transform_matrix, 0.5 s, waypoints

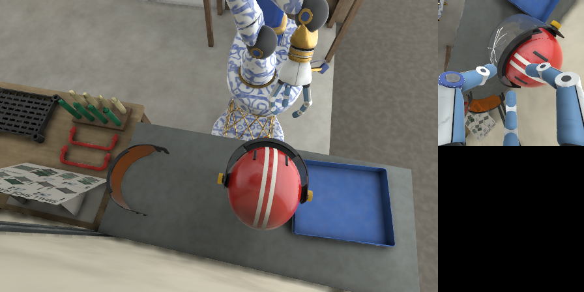R 351 102 370, 48 0 -88, 88 2 48, 48, tips 0 -32 146, 28 16 147, -28 16 147. Base. Camera 744 10 1012, -35 -11 -93, -20 98 -4
matrix: -0.014 0.877 0.480 0.351 1.000 0.017 -0.002 0.102 -0.010 0.480 -0.877 0.370; gripper: 0.048; thumb: 0.000 -0.032 0.146; index: 0.028 0.016 0.147; middle: -0.028 0.016 0.147
base: 0.000 0.000 0.000

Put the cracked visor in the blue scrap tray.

matrix: -0.014 0.878 0.479 0.351 1.000 0.018 -0.003 0.103 -0.011 0.479 -0.878 0.370
base: -0.011 -0.012 0.000
